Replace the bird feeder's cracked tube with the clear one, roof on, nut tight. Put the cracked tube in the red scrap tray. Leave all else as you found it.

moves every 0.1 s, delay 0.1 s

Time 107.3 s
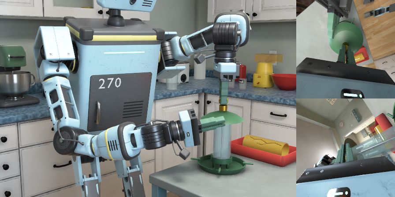C509 R555559518597478505517587547005e432586547 L558551532500600500519500598005e581488603

L500501499500555500500e503507500
L500501499500556501500
L500501499500556501500e502506499
L500501498500556501500
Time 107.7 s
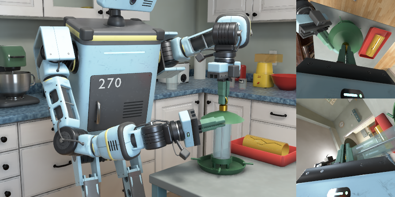C509 R555559518597478505517586547005e432586547 L558551532500600500586500551005e583491603

L499501498500555500500
L499501499500555501500e502508499
L499501499500556501500
L499501499499556501500e502506499
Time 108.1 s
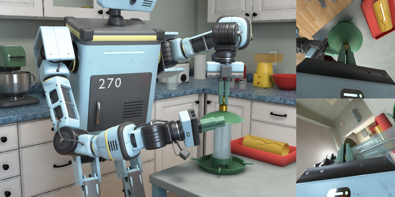C509 R555559518597478505517587547005e432586547 L558551532500600500596500471005e584494603

L499501499500556501500
L498501498500556501500
L498501498500556501500e501506499
L498501499500556501500
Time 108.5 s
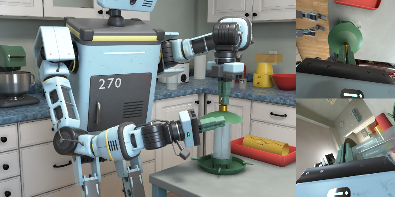C509 R555559518597478505517587547005e432586546 L558551532501600500542500409005e584497603

L498501499500556501500e501505500
L498501499500556501500
L498501499500556501500e501505500
L498501500500556501500
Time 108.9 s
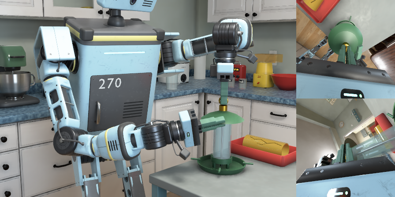C509 R555559518597478505517587547005e432586546 L558551532501600500461500408005e585499603

L498501500500556501500
L498501500500555501500e501505500
L498501500500555501500
L499501500500556501500e500503499
